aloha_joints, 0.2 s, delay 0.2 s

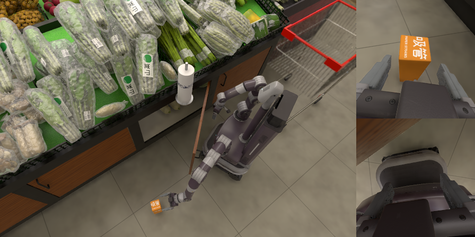R joints -40 -15 13 129 0 53 40, 231 -44 502, 0 0 -100, 0 -100 0, 94. L joints 86 78 0 86 -53 -47 17, 230 747 215, 62 58 -52, 69 -73 1, 94. Torso joints 124. Camera -2 928 1980, 28 -43 -86, -83 -56 2
[1.499, 1.356, -0.003, 1.492, -0.918, -0.819, 0.289, 1.00, -0.700, -0.270, 0.235, 2.250, 0.000, 0.927, 0.700, 1.00, 0.124]

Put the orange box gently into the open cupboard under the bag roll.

[1.470, 1.449, -0.039, 1.359, -0.944, -0.766, 0.365, 1.00, -0.700, -0.269, 0.236, 2.249, 0.000, 0.926, 0.700, 1.00, 0.124]
